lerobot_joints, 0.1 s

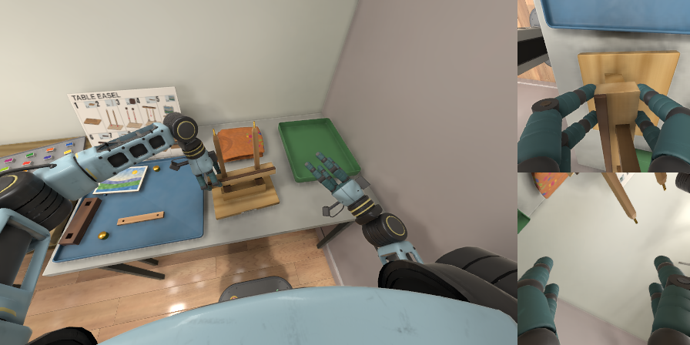R joints -47 16 17 136 128 -24 -147, 406 -242 250, 91 40 14, -37 61 70, 112, tips 19 -66 131, 19 66 131, -19 66 131, -19 -66 131. L joints 75 32 -85 87 92 -84 -124, 468 84 135, -18 -18 -97, 98 2 -19, 41, tips 19 42 131, 19 -15 130, -19 -11 130, -19 46 132. Torso joints 725. Base. Camera 125 -13 636, 58 -10 -81, -17 -99 0
{"right_j1.pos": -46.5, "right_j2.pos": 15.9, "right_j3.pos": 17.2, "right_j4.pos": 136.4, "right_j5.pos": 127.6, "right_j6.pos": -24.3, "right_j7.pos": -147.5, "right_grip.pos": 100, "right_thumb_x.pos": 18.6, "right_thumb_y.pos": -65.9, "right_thumb_z.pos": 131.1, "right_index_x.pos": 18.6, "right_index_y.pos": 65.8, "right_index_z.pos": 131.2, "right_middle_x.pos": -18.6, "right_middle_y.pos": 65.8, "right_middle_z.pos": 131.2, "right_ring_x.pos": -18.6, "right_ring_y.pos": -65.8, "right_ring_z.pos": 131.2, "left_j1.pos": 75.1, "left_j2.pos": 31.9, "left_j3.pos": -84.8, "left_j4.pos": 87.0, "left_j5.pos": 92.5, "left_j6.pos": -84.1, "left_j7.pos": -124.1, "left_grip.pos": 36, "left_thumb_x.pos": 19.2, "left_thumb_y.pos": 42.0, "left_thumb_z.pos": 130.7, "left_index_x.pos": 18.6, "left_index_y.pos": -14.7, "left_index_z.pos": 130.4, "left_middle_x.pos": -18.6, "left_middle_y.pos": -11.3, "left_middle_z.pos": 130.3, "left_ring_x.pos": -18.6, "left_ring_y.pos": 45.7, "left_ring_z.pos": 131.9, "t1.pos": 725.4, "forward.pos": 0.0, "left.pos": 0.0, "turn_left.pos": 0.0}

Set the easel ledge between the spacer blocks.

{"right_j1.pos": -46.5, "right_j2.pos": 15.8, "right_j3.pos": 17.2, "right_j4.pos": 136.3, "right_j5.pos": 127.7, "right_j6.pos": -24.3, "right_j7.pos": -147.5, "right_grip.pos": 100, "right_thumb_x.pos": 18.6, "right_thumb_y.pos": -65.8, "right_thumb_z.pos": 131.2, "right_index_x.pos": 18.6, "right_index_y.pos": 65.7, "right_index_z.pos": 131.2, "right_middle_x.pos": -18.6, "right_middle_y.pos": 65.7, "right_middle_z.pos": 131.2, "right_ring_x.pos": -18.6, "right_ring_y.pos": -65.7, "right_ring_z.pos": 131.2, "left_j1.pos": 73.6, "left_j2.pos": 32.1, "left_j3.pos": -85.4, "left_j4.pos": 87.2, "left_j5.pos": 91.2, "left_j6.pos": -82.4, "left_j7.pos": -124.1, "left_grip.pos": 23, "left_thumb_x.pos": 18.8, "left_thumb_y.pos": 6.4, "left_thumb_z.pos": 122.1, "left_index_x.pos": 18.6, "left_index_y.pos": 27.8, "left_index_z.pos": 98.6, "left_middle_x.pos": -18.6, "left_middle_y.pos": 30.6, "left_middle_z.pos": 95.3, "left_ring_x.pos": -18.6, "left_ring_y.pos": -4.3, "left_ring_z.pos": 118.3, "t1.pos": 725.4, "forward.pos": 0.1, "left.pos": 0.0, "turn_left.pos": 0.0}
